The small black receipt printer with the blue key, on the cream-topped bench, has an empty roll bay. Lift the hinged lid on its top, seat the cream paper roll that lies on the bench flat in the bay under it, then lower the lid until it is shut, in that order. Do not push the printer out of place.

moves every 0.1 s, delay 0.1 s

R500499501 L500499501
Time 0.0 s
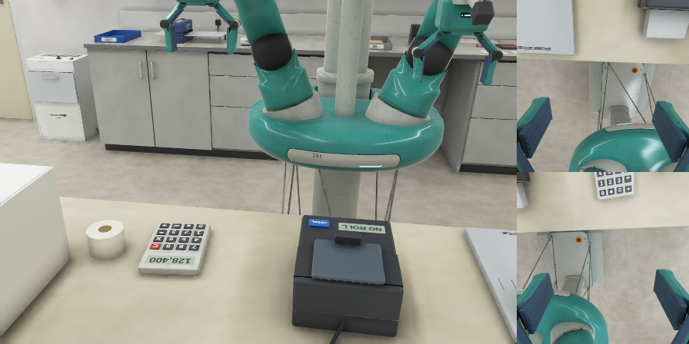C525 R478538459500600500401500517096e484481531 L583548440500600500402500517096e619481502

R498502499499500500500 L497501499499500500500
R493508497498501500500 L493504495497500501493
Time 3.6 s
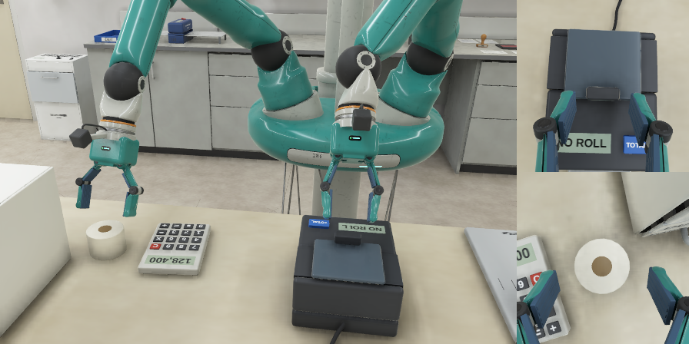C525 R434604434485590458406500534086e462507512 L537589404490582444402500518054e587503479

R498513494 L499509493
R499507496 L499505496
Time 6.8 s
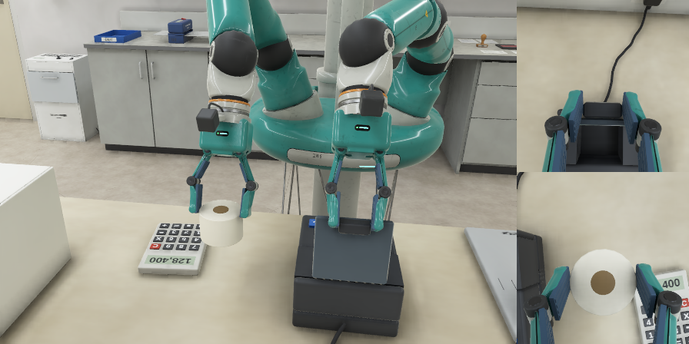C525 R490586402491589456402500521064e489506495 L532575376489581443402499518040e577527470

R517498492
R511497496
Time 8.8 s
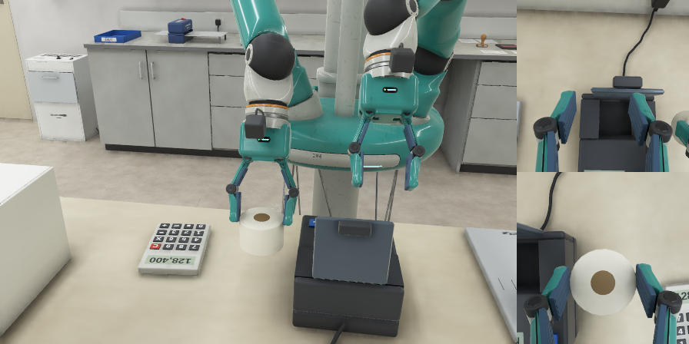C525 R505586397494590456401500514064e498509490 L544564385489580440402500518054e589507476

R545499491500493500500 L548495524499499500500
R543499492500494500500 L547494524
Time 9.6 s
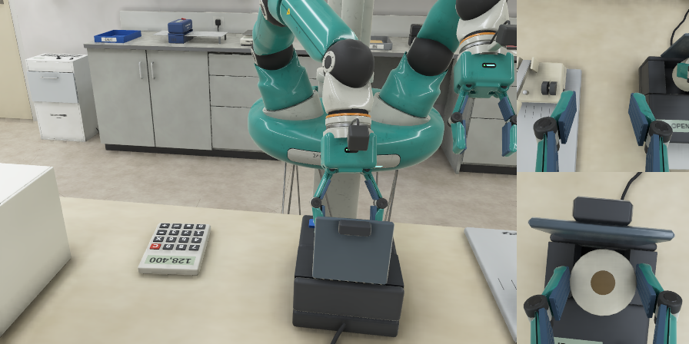C525 R534587389498590455400500504064e516519483 L583560402489578438402500517054e620485495

L512497506
L505498503
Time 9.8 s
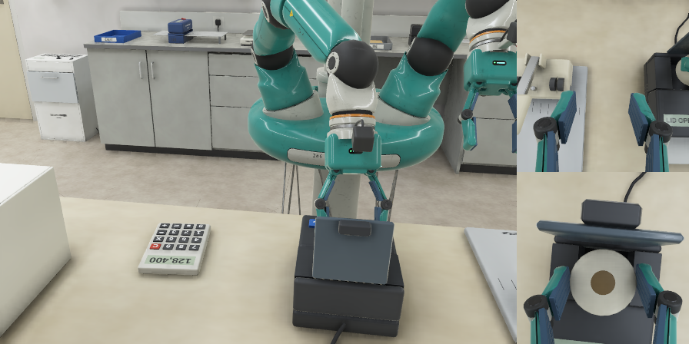C525 R535587389498589455400500504064e517520482 L587560404489577438402500517054e623484498

hold
hold
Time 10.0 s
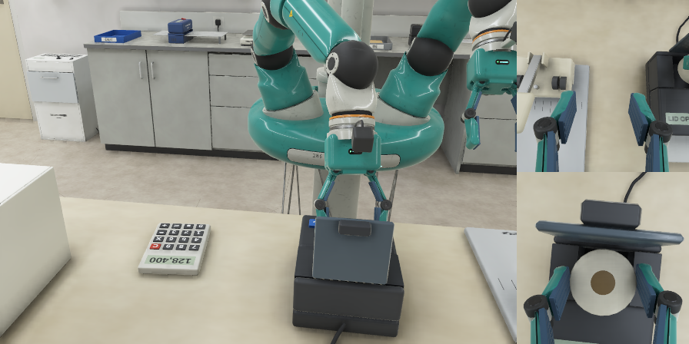C525 R534588388498589455400500504064e517520482 L588560404489577438402500517054e624484499

L500498501
hold
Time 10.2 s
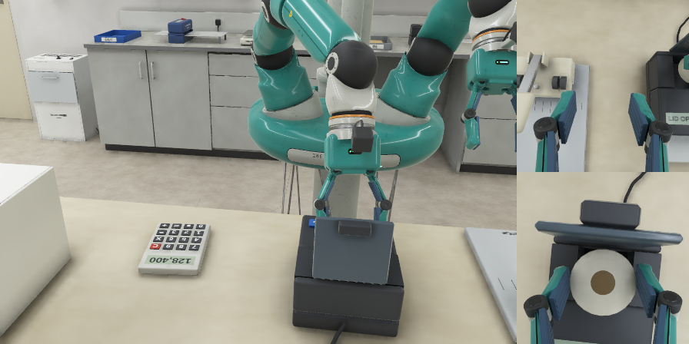C525 R534588388498589455400500504064e517520482 L588560404489578438402500517054e624484498

R500500502
R500503502
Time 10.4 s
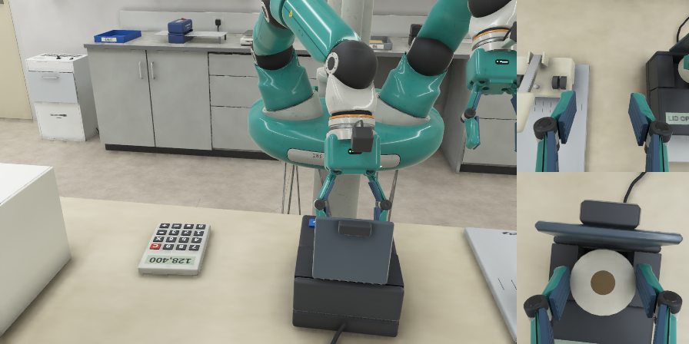C525 R534588388498589455400500504064e517520482 L588560405489578438402500517054e624484499

R500507501
R500511501
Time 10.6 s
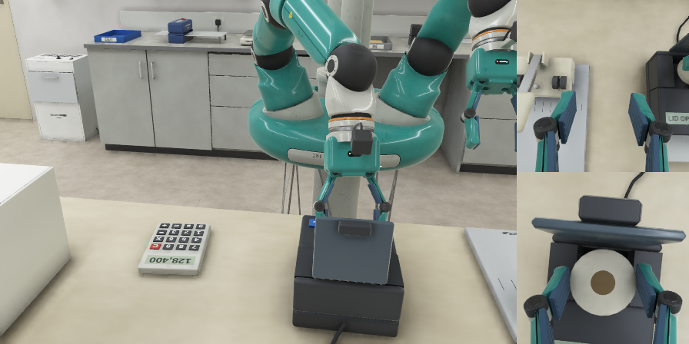C525 R534589389498589455400500504064e516520482 L588560405489578438402500517054e624484499

R500513501
R500512501
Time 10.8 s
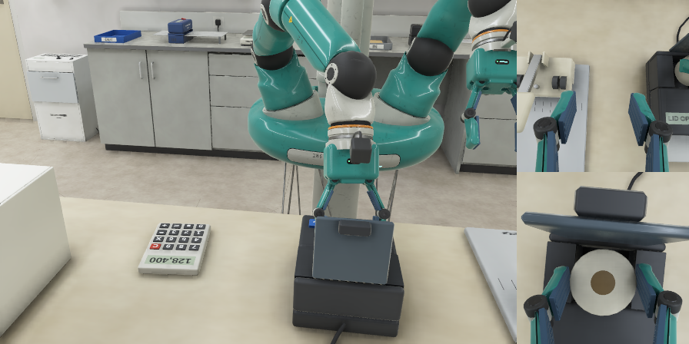C525 R534592389498589455400500504064e516521482 L588560405489578438402500517054e624484499

R500510501
R500507501
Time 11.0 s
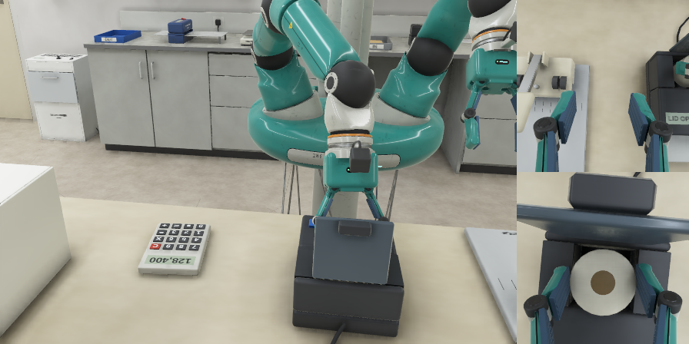C525 R534594389498589455400500504064e516522481 L588560404489578438402500517054e624484499

R500504500
R500502500500499500510
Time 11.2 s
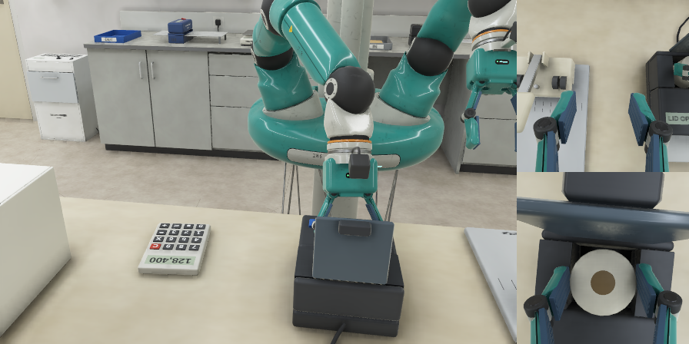C525 R534597389498589455400500504064e516523481 L588560404489578438402500517054e624484499

R500500501500499500508
hold
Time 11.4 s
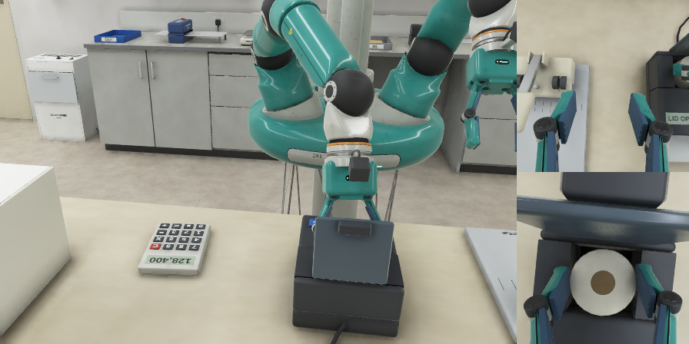C525 R534598389499589455400500503066e516524481 L588560404489578438402500517054e624484499

hold
hold
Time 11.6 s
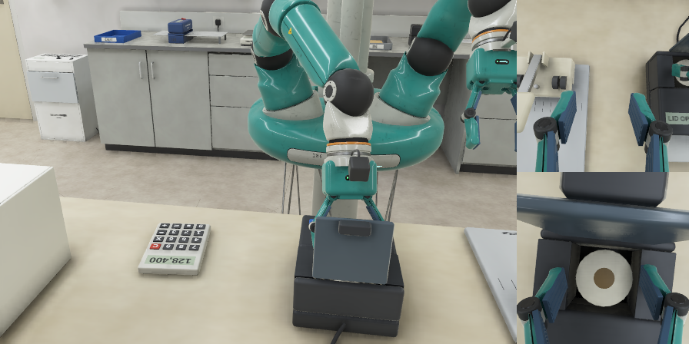C525 R534597389499589455400500503073e516523481 L588560405489578438402500517054e624484499

hold
R501493503499501500500
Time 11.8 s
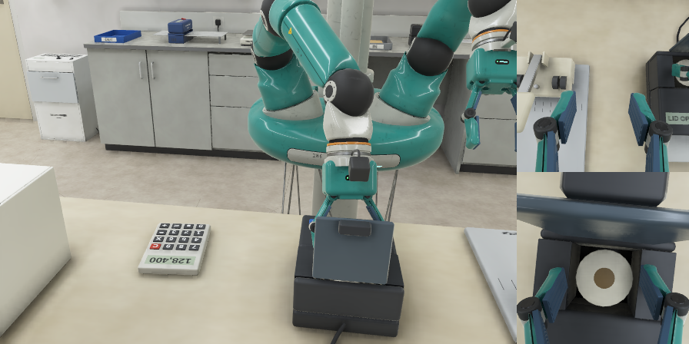C525 R534598389499589455400500503073e516523481 L588560405489578438402500517054e624484499

R501484505497502500500
R501473506494503500500
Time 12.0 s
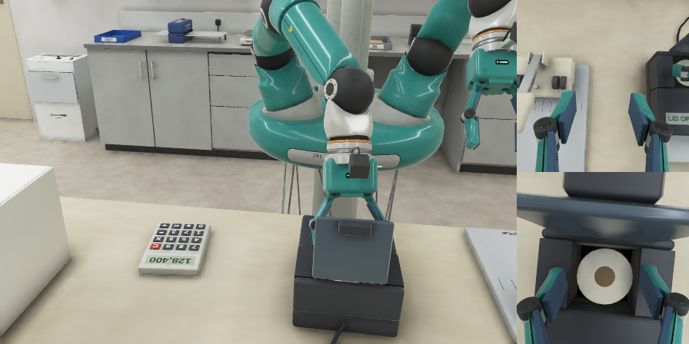C525 R535596389498589454400500504073e516522481 L588560404489578438402500517054e624484499

R501465506492504501490
R500459501491504501500
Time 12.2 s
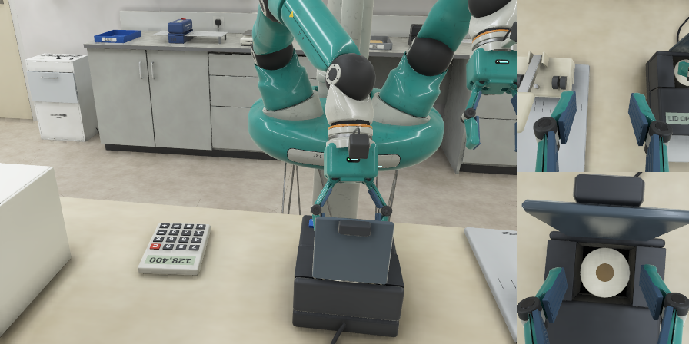C525 R535590391497586450400500506073e515517484 L588560405489578438402500517054e624484499

R499458493490504501483
R498460485490505501500
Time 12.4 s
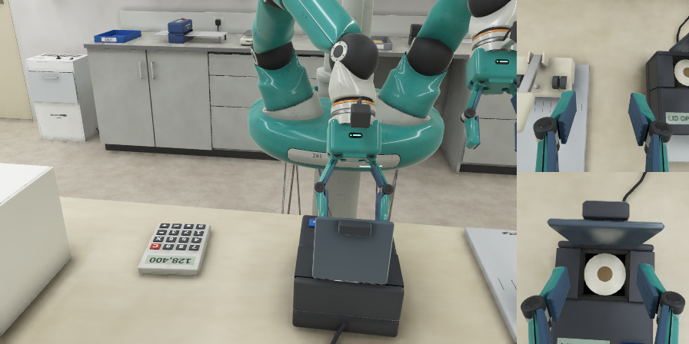C525 R534580390494582444400500510062e515511487 L588560405489578438402500517054e624484498

R497465480490505501500
R496479474491504501500
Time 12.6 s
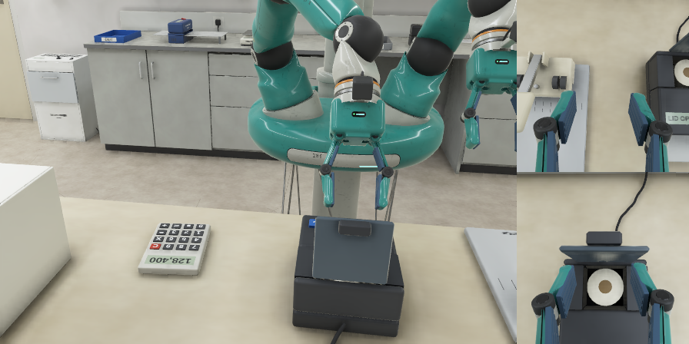C525 R534574387492579439401500513056e516509488 L588560405489578438402500517054e624484499

R496494471493503501500
R496508476
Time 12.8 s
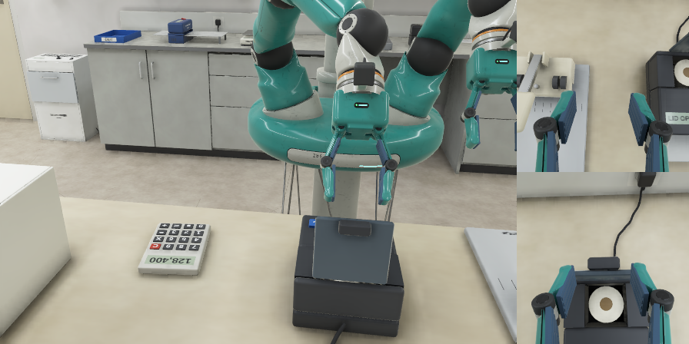C525 R533569380489574433401500516056e517511487 L588560405489578438402500517054e624484499

R497515485498500500500
R498513492
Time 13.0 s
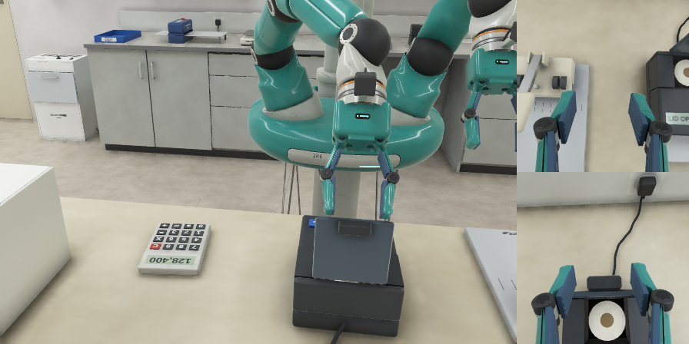C525 R532572375488573432401500517056e519517484 L588560404489578438402500517054e624484499

R500508497
R502503505
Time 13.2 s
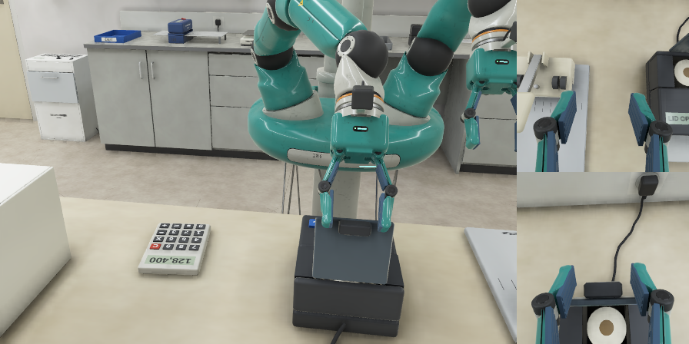C525 R532574374488572432401500517056e519520482 L588560405489578438402500517054e624484499

R502500513
R503499520
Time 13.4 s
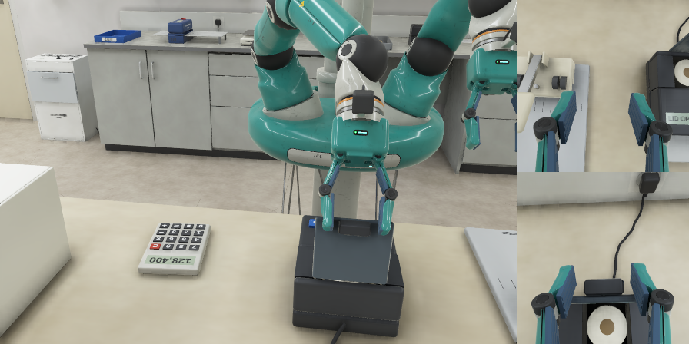C525 R532575375488572432401500517056e519520482 L588560404489578438402500517054e624484499

R503503523
R504507525
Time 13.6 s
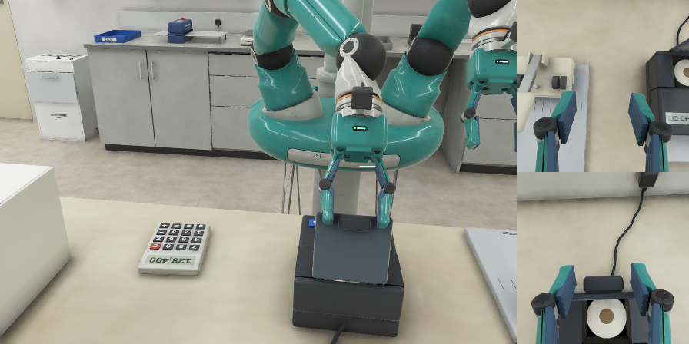C525 R533576380488572431401500517056e517515485 L588560405489578438402500517054e624484499

R504511527
R504514526
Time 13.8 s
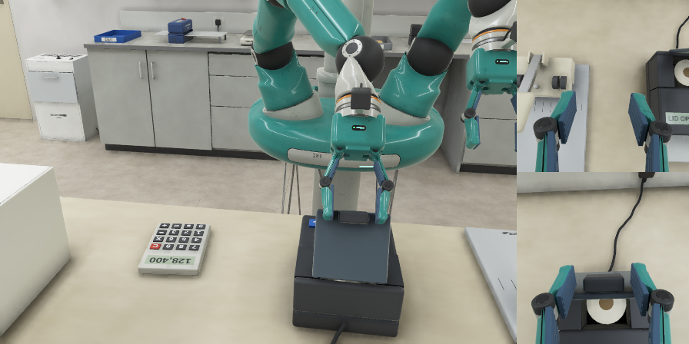C525 R534578385488572431401500517056e516510487 L588560405489578438402500517054e624484498

R504517523
R503518518
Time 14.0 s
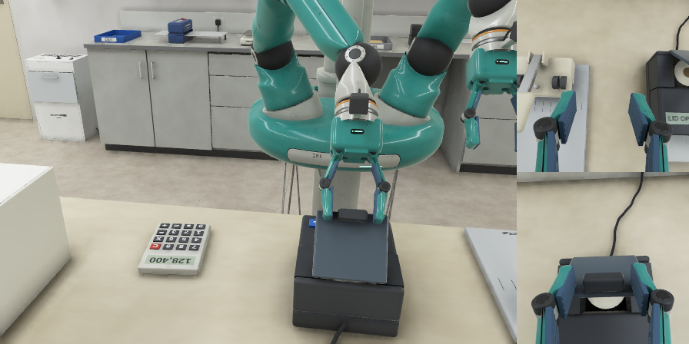C525 R535581391488572431401500517056e515507489 L588560405489578438402500517054e624484498

R502518514
R501517511
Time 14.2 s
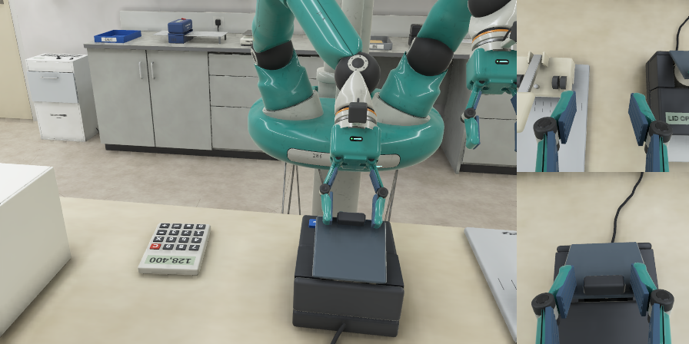C525 R535586394488571431401500517056e515506490 L588560405489578438402500517054e624484499

R501516508
R501513505
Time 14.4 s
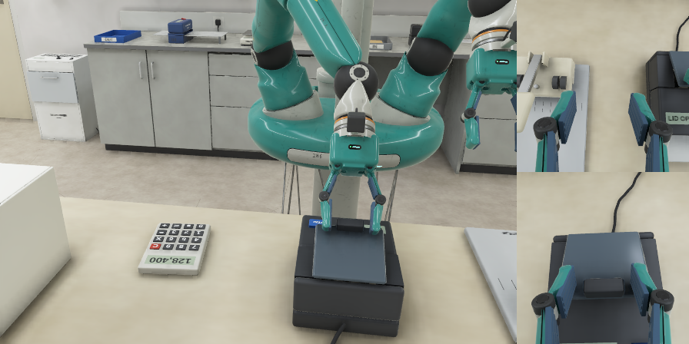C525 R536589396488572431401500517056e515507490 L588560405489578438402500517054e624484499

R501510503
R500507502
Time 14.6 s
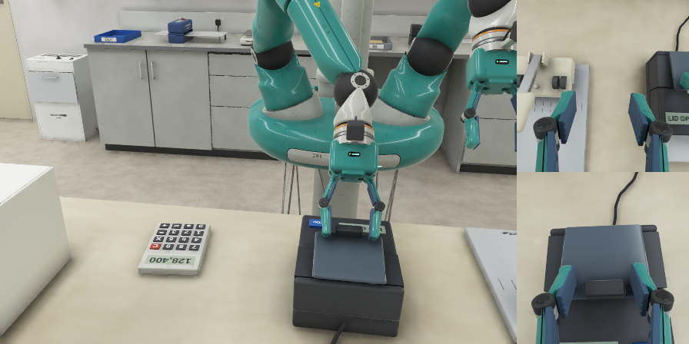C525 R536593397488572431401500517056e515508489 L588560405489578438402500517054e624484499

R500505502
R500503501
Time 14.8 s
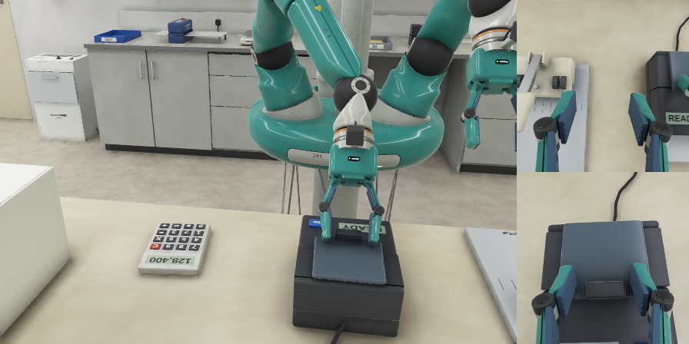C525 R536594397488572431401500517056e515509488 L588560405489578438402500517054e624484499

R500502501
R500502500
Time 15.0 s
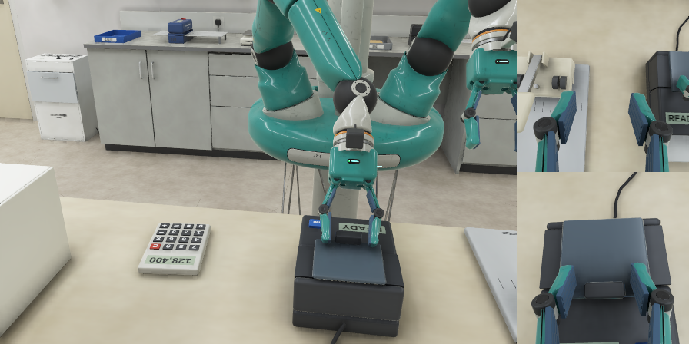C525 R536595398488572431401500517056e515509488 L588560405489578438402500517054e624484499

R500502501
hold
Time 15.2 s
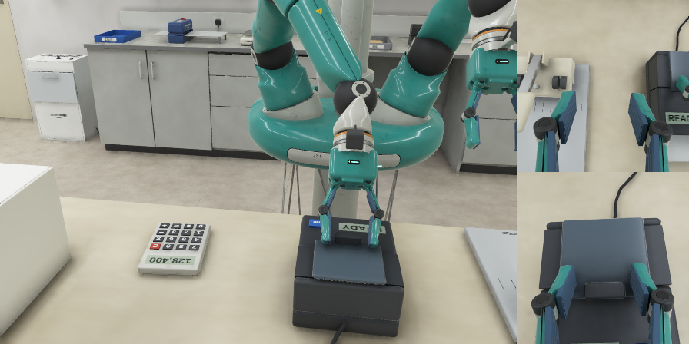C525 R536595398488571431401500517056e516510488 L588560405489578438402500517054e624484499

hold
R500494502
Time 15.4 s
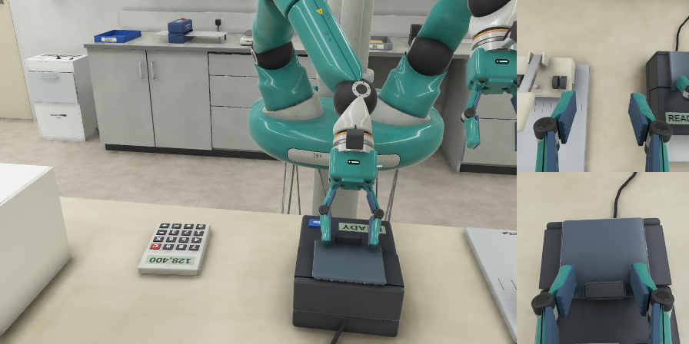C525 R536595398488571431401500517056e516510488 L588560405489578438402500517054e624484499

R500485505501500500503
R501471510
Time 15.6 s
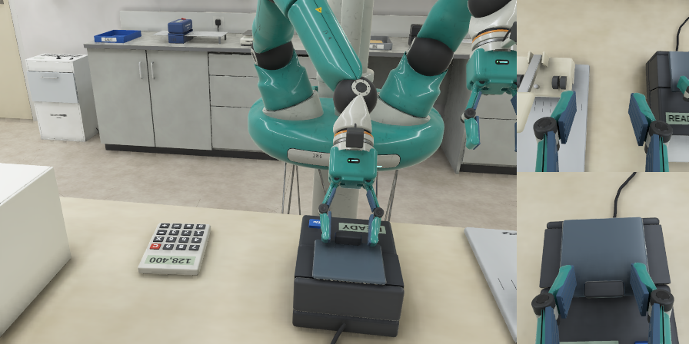C525 R536595398488572431401500517056e515509488 L588560405489578438402500517054e624484499

R503464517500500500509
R504463524
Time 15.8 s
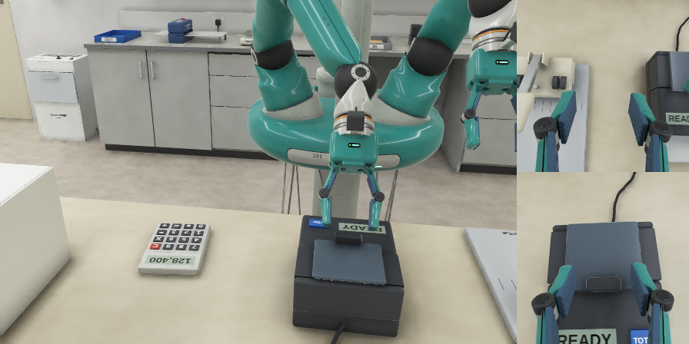C525 R536587401488572431401500517057e515505491 L588560404489578438402500517054e624484499

R504467528500500500507
R504473525
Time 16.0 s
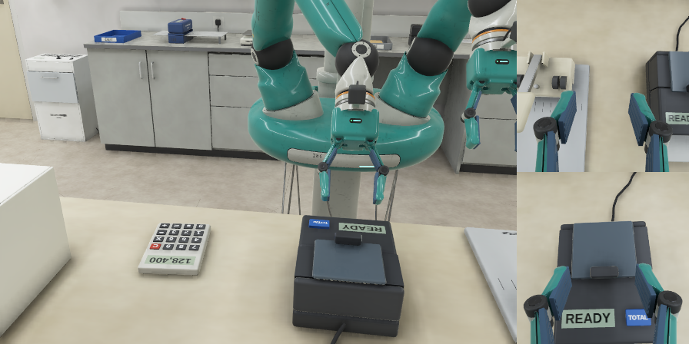C525 R537580406488572431401500517066e514499496 L588560405489578438402500517054e624484499

R503478520
R502485514
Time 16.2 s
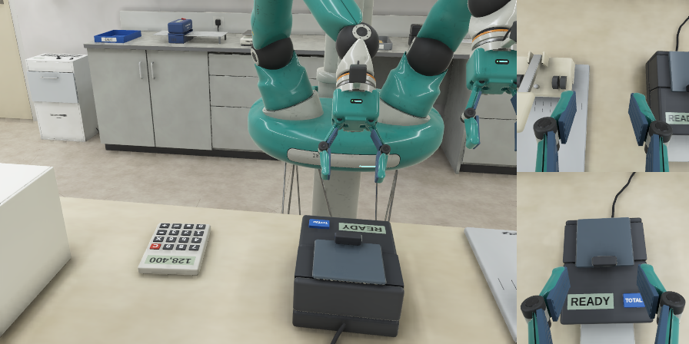C525 R538574412488571431401500517068e513493501 L588560405489578438402500517054e624484498

R502490509
R501495505
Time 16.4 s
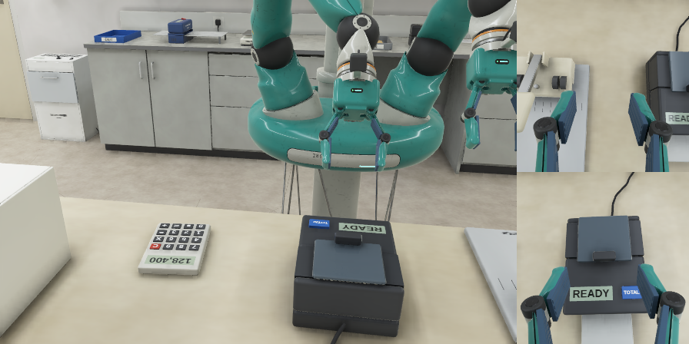C525 R539572414488572431401500517068e513490504 L588560405489578438402500517054e624484498

R500498501501501500503
hold
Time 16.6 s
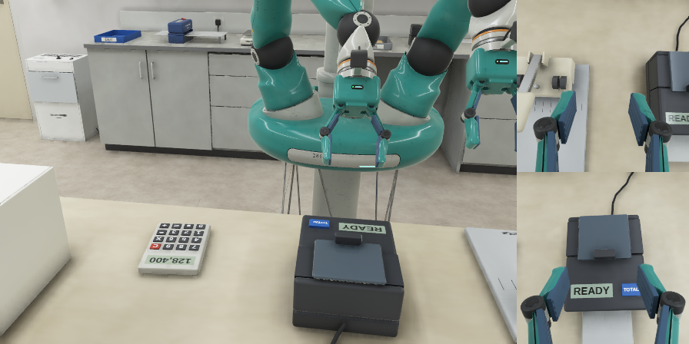C525 R539571415488572431401500517068e513490505 L588560405489578438402500517054e624484499

R500499500500500500500
hold
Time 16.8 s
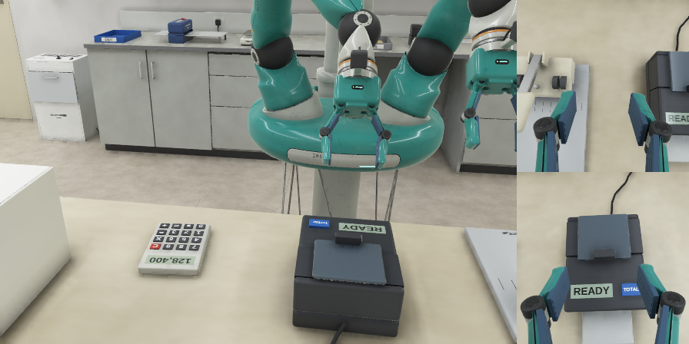C525 R539571415488572432402500517068e513490505 L588560405489578438402500517054e624484499

hold
R500498501
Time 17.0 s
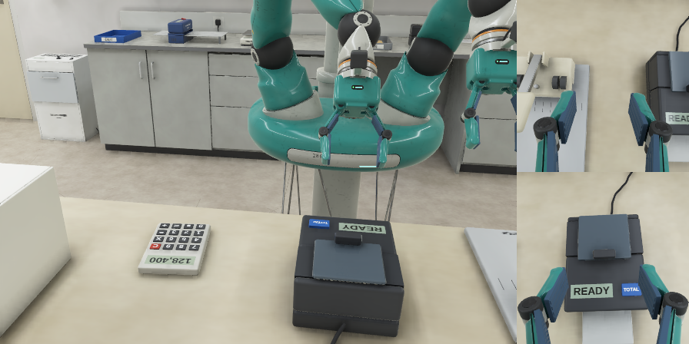C525 R539571415488572432401500517071e513490505 L588560405489578438402500517054e624484499

hold
hold
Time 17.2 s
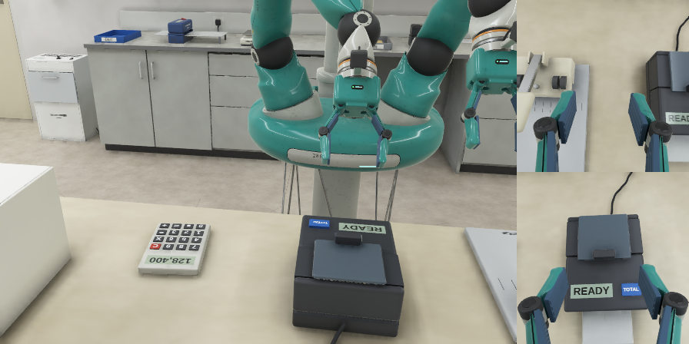C525 R539571415488572432401500517071e513490505 L588560405489578438402500517054e624484499

hold
hold
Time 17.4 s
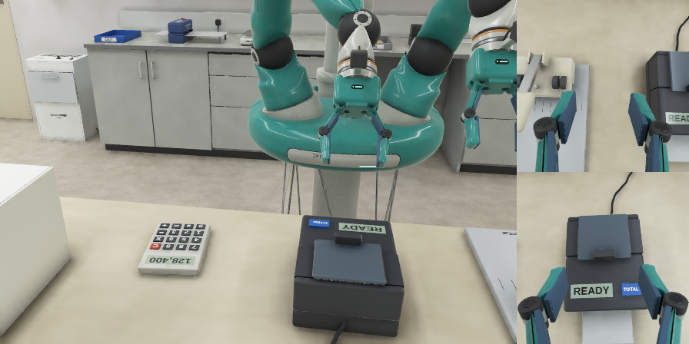C525 R539571415488572432401500517071e513490505 L588560405489578438402500517054e624484499

hold
hold
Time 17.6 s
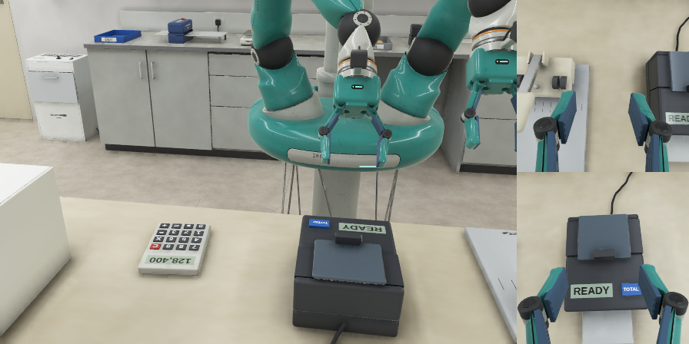C525 R539571415488572432401500517071e513490505 L588560405489578438402500517054e624484499

done
